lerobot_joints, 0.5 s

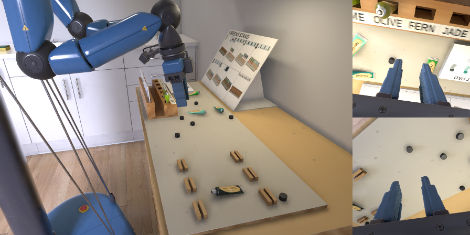R joints 24 -11 123 0 -102 21, 365 -343 142, 16 -7 -98, 70 71 6, 35. L joints -33 24 73 -1 -86 10, 538 -79 110, 17 -9 -98, 40 92 -1, 31. Torso joints 778. Base. Camera -3 -861 387, 50 75 -43, 83 -56 -3
{"right_j1.pos": 24.0, "right_j2.pos": -11.4, "right_j3.pos": 123.0, "right_j4.pos": 0.0, "right_j5.pos": -101.7, "right_j6.pos": 20.8, "right_grip.pos": 37, "left_j1.pos": -33.3, "left_j2.pos": 24.4, "left_j3.pos": 72.7, "left_j4.pos": -1.2, "left_j5.pos": -86.2, "left_j6.pos": 9.7, "left_grip.pos": 33, "t1.pos": 778.1, "forward.pos": 0.0, "left.pos": 0.0, "turn_left.pos": 0.0}

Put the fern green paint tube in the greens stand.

{"right_j1.pos": 24.0, "right_j2.pos": -11.4, "right_j3.pos": 123.0, "right_j4.pos": 0.0, "right_j5.pos": -101.7, "right_j6.pos": 20.8, "right_grip.pos": 37, "left_j1.pos": -26.4, "left_j2.pos": 26.4, "left_j3.pos": 61.6, "left_j4.pos": -0.4, "left_j5.pos": -70.1, "left_j6.pos": 1.6, "left_grip.pos": 33, "t1.pos": 778.2, "forward.pos": -0.1, "left.pos": -0.1, "turn_left.pos": 0.0}
